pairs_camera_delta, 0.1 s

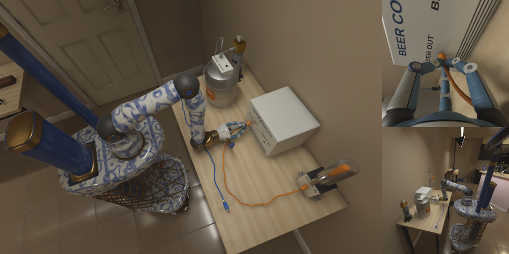R 267 -5 961, 93 -31 20, -10 30 95, 4, tips 0 -12 146, 7 4 146, -9 5 146. Base. Camera 1760, -11 -48 -87

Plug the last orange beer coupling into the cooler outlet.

position x=+6 y=-2 z=+1 grip=-4 thumb thumb_x=+0 thumb_y=+6 thumb_z=-3 index index_x=-10 index_y=-5 index_z=-6 middle middle_x=+10 middle_y=-6 middle_z=-5 | base forward=+0 left=+0 turn_left=+0.0
